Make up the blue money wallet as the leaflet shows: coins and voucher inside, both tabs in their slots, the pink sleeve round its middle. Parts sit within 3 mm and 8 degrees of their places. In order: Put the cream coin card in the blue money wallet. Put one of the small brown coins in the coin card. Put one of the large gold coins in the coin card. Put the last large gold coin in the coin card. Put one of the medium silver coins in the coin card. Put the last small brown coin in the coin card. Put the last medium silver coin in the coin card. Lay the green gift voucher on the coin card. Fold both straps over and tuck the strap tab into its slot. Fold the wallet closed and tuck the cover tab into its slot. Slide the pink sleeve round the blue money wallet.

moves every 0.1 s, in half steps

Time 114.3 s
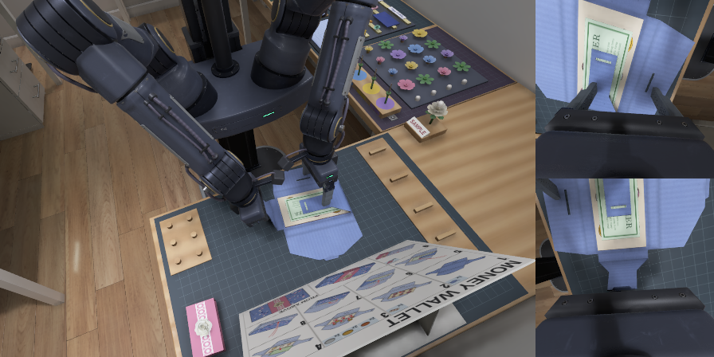C556 R490671341529596507522500403000e430552353 L522670360502600495462505592099e540546401

R508502504493500532500
R503504500491500533500
R503504500492500530500
R504502502492500527500
R504500502495500518500 L503514505
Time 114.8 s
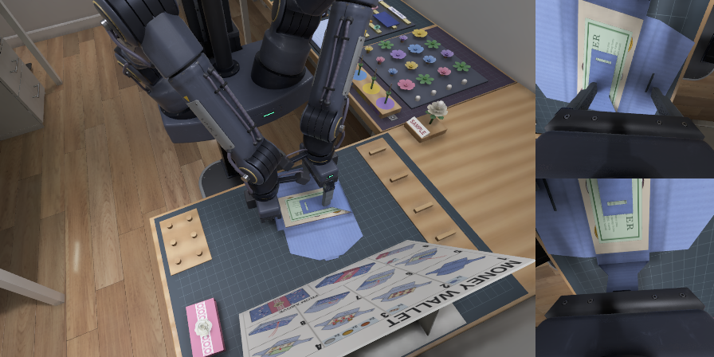C556 R491672341501600500522500403000e452549363 L522670360502600495462505592099e540546401

R507498503
R505492504
R505486504
R508484504
R510488503
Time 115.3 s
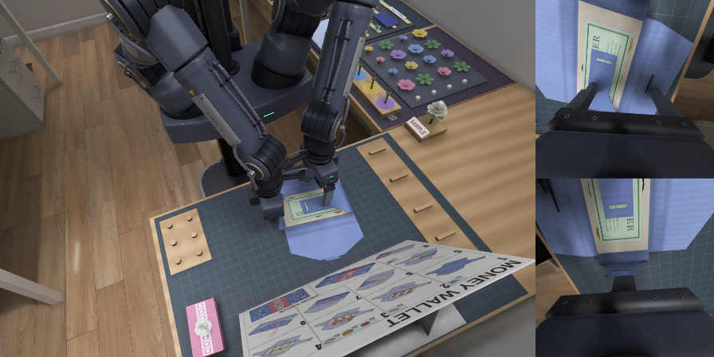C556 R492670341500600500522500403000e453548365 L522670360501600495462505592100e540546401

R512490504e507496507
R511494505e509498509
R511498505e508502504
R511500505e507504500
Re504502499
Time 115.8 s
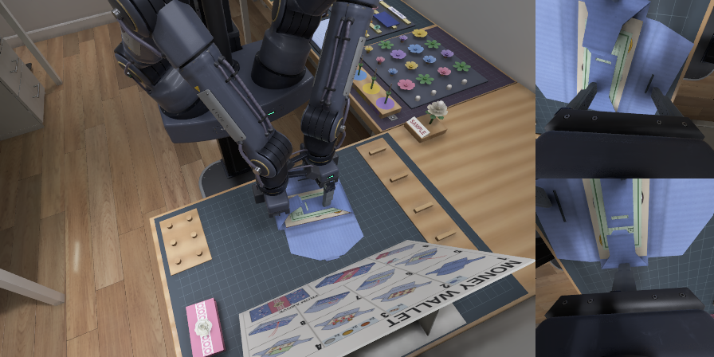C556 R495669342500600500522500403000e455547366 L522670360501600495462505592100e540546401

R504500502
hold
hold
hold
hold
R498500501
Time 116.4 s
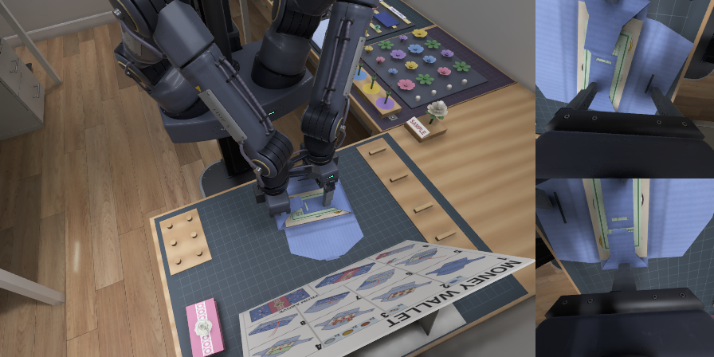C556 R495669342500600500522500403000e456547366 L522670360501600495462505592100e540546401

hold
hold
hold
hold
R493494500501502492500 L502516506
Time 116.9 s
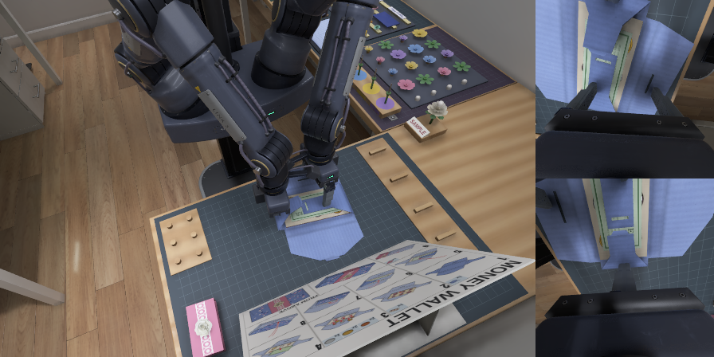C556 R495669342501600500522500403000e455547366 L522670360501600495462505592099e540546401

R484490499504502485500 L502520506
R481492497503502481500
R481498497503500481500
R481502497505500482500
R486506498504500485500
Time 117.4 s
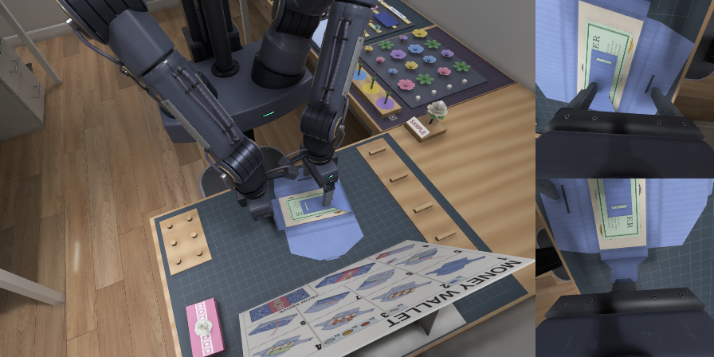C556 R490668341518598504521500402000e442546361 L522671360502600494462506592099e539546400

R496510501502500489500
R504516502
R507516503499500508500
R506512501496500522500
R504506502493500529500
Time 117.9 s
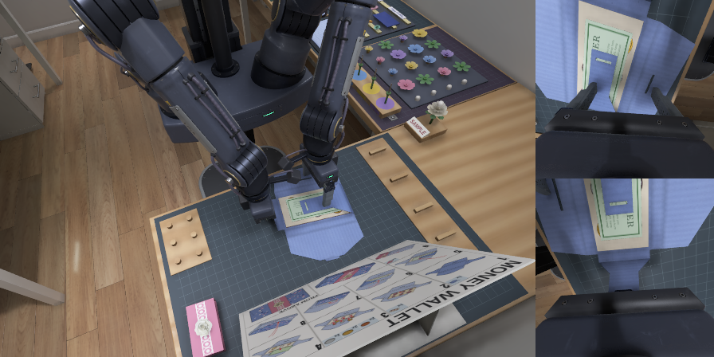C556 R491672341511599503521500402000e445548360 L522671360502600494462506592099e539546400

R504504502493500529500
R504502502495500518500
R504500502
R506498501
R507498503500500500500
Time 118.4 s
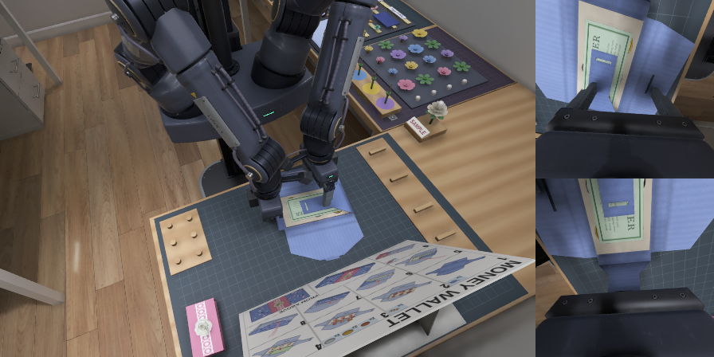C556 R491672342500600500521500402000e455548365 L522671360502600494462506592099e539546400

hold
hold
hold
R507498503
R508496501
R508494501
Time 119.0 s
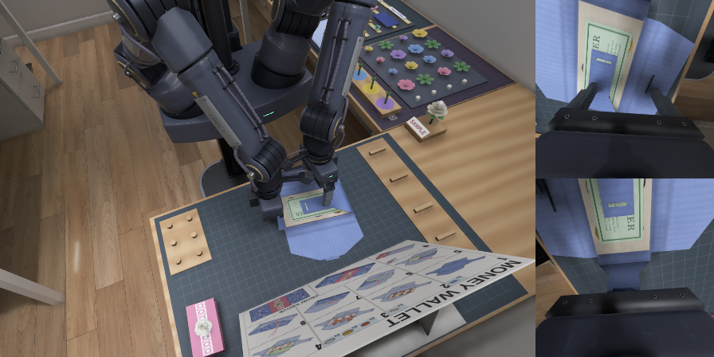C556 R491672342499600500521500402000e456548365 L522671360502600494462506592099e539546400

R508494501
R508494501
R510494503
R510494503
R510494503
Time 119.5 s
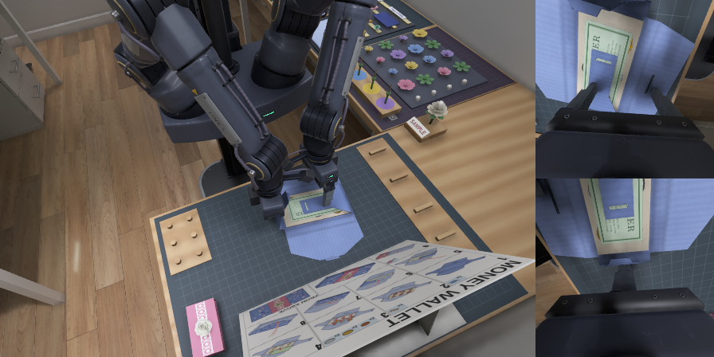C556 R492670342499600500521500402000e455548366 L522671360502600494462506592099e539546400

R510494503
R508494501
R508494501
R508496501
R510496503
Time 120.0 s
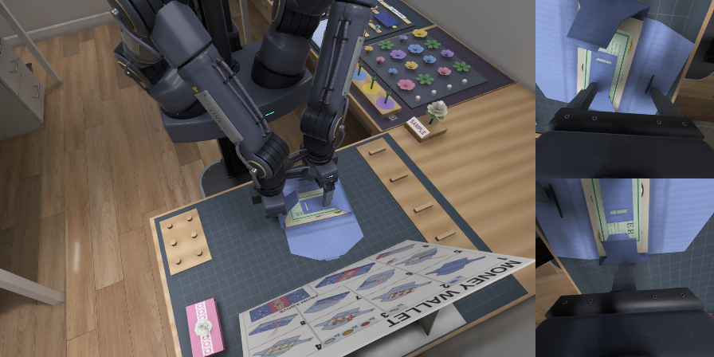C556 R493669342500600500521500402000e455547366 L522671360502600494462506592099e539546400

R510496503
R510496503
R510498503
R507500503
R507500503
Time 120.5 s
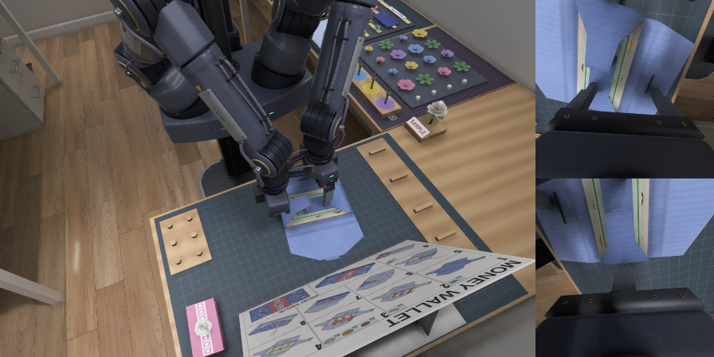C556 R495669342500600500521500402000e456547367 L522671360502600494462506592099e539546400

hold
hold
hold
R493500500
R485498496
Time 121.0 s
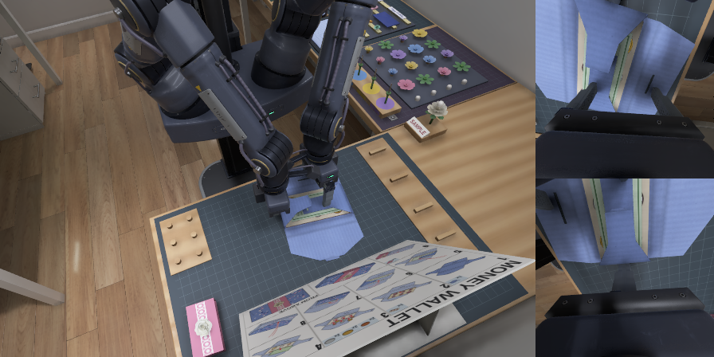C556 R495669342500600500521500402000e456547367 L522671360502600494462506592099e539546400

R478494493 L502514506505500504500
R475490496 L501510504504500502500
R475488496 L500506503503500500500
R474488498 L498502504501500502500
R479492505500496500500 L495500511
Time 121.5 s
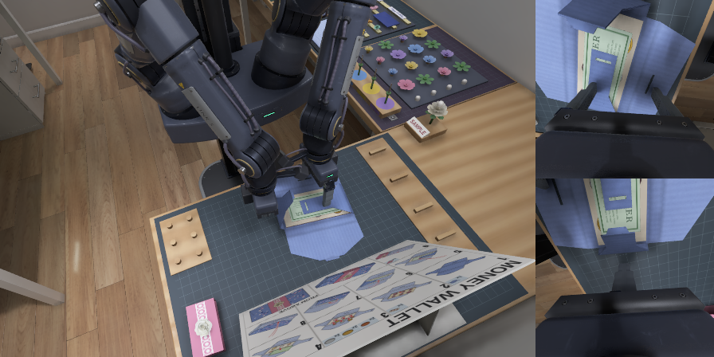C556 R488666341500600500522500402000e450544366 L522671360502600493462507592100e539545401

R483496514500494500500 L489500520
R484498519500494500500 L486500525
R484498519498492501500 L486502525
R484498519500492500500 L486502525
R484498519500492500500 L486502525
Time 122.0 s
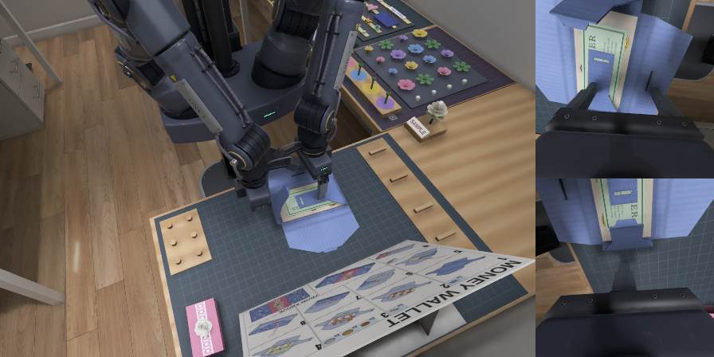C556 R484666345500600500528500404000e448542368 L519671366501600493462507592100e536543402

R487498516500494500500 L486502525
R490498514500496500500 L486502525
R491500509 L488502521
R497500502500498500500 L489502520
hold
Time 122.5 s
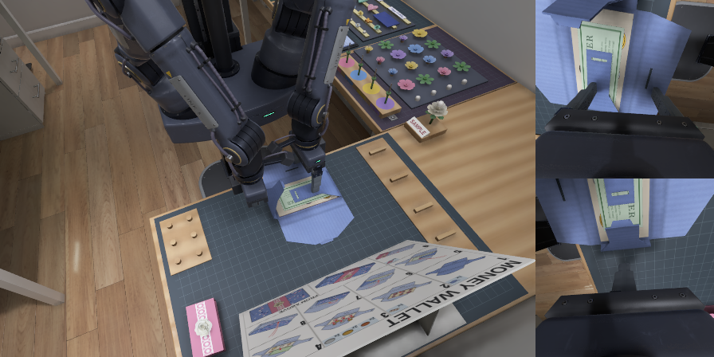C556 R482666347500600500532500405000e446541369 L516671371502600493462507592100e533541403

hold
hold
L503500505
L510496508
L513482508503500500500
L512466506506502501500
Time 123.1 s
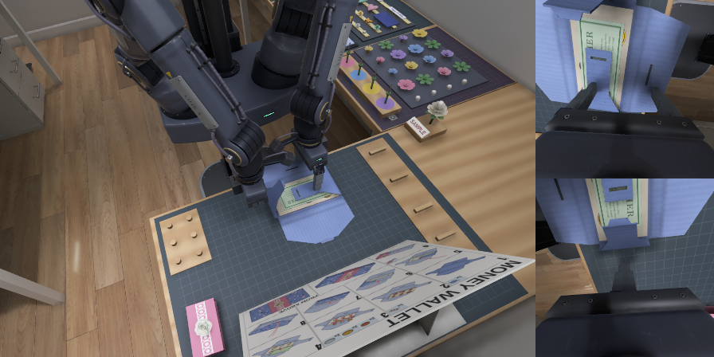C556 R482666347500600500532500405000e446541369 L517669372501600494462506592100e535540405

L517454507506506501500
L527450510506508501500
L538454515506506501500
L546460517506504501500
L554470518
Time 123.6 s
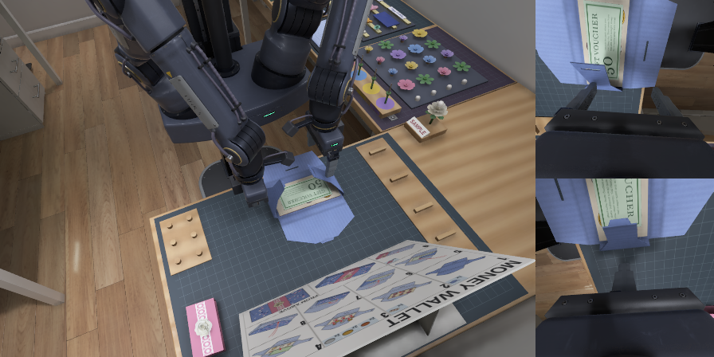C556 R482666348500600500532500405000e446541369 L526657375500600500467500595100e545535418

L557482519501500502460
L550494509499500506460
L539506492495500511460
L532512480494500516460
L526514474494500519460
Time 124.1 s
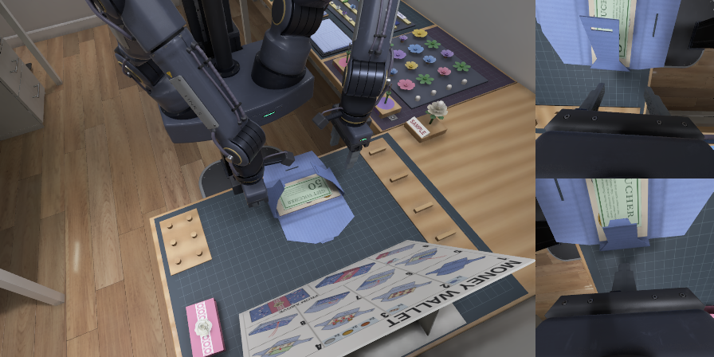C556 R482666347500600500532500405000e446541369 L539656374492600498468500595064e555537425

L525516473494500519460
L523518474494500519460
L513524481494500516460
L505530487495500511461
L497530492496500508500
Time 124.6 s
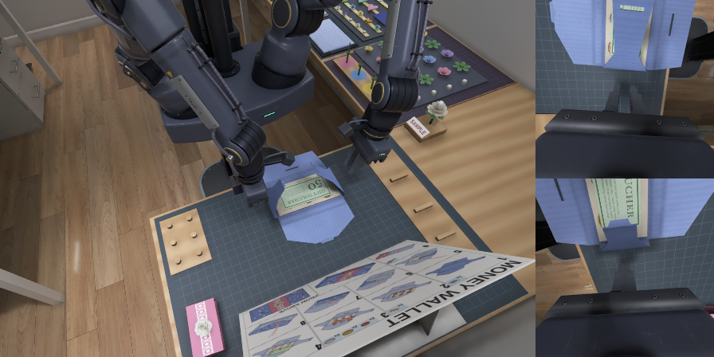C556 R482666348500600500532500405000e446541369 L544661368477597493468499595017e566547423

L493528497
L496516501
L497504502
hold
hold
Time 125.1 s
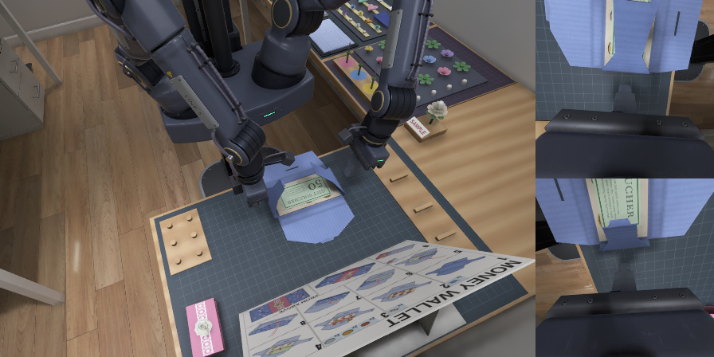C556 R482666348500600500532500405000e446541369 L543666368474596492468499595000e568549422

L485500496498500501500
L473504492
L468504493500498500500
L471502493
L482500495501500492500
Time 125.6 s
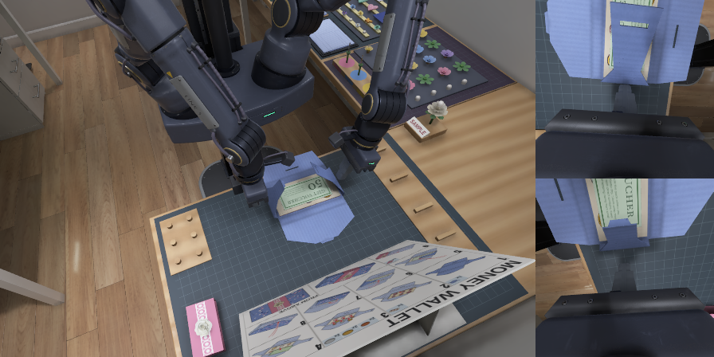C556 R482666347500600500532500405000e446541369 L537667366474596491467500594000e566550418

L492500499504500485500
L494500499505500482500
L494502499506500484500
L494504499505500487500
L496504501503500490500
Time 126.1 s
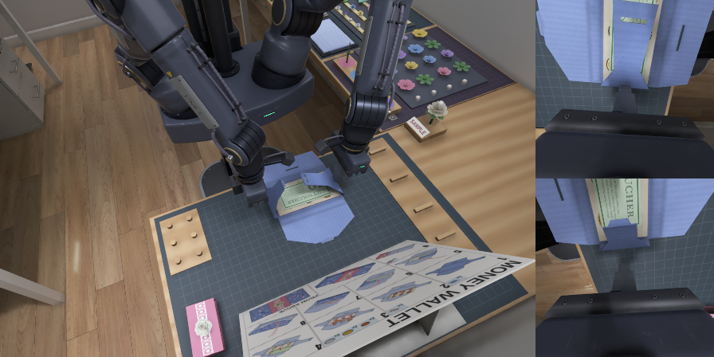C556 R482666348500600500532500405000e447541369 L536668365488599496467500594000e556546411

L497504502
L498504501
L500502503
hold
hold
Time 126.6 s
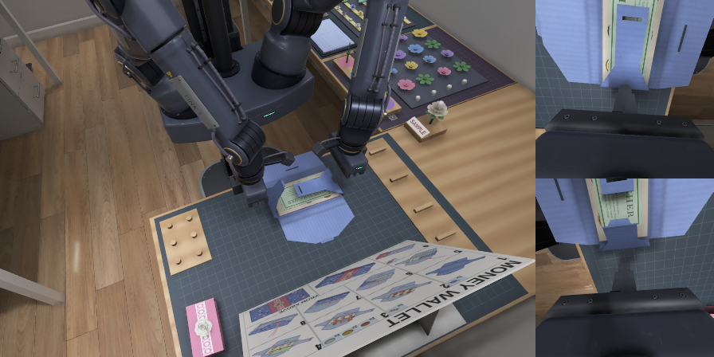C556 R482666347500600500532500405000e446541369 L536669365489599496467500594000e554546410

hold
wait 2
R513500505 L501502502
R526502509 L502504503
R530504508500498500500
R530502508
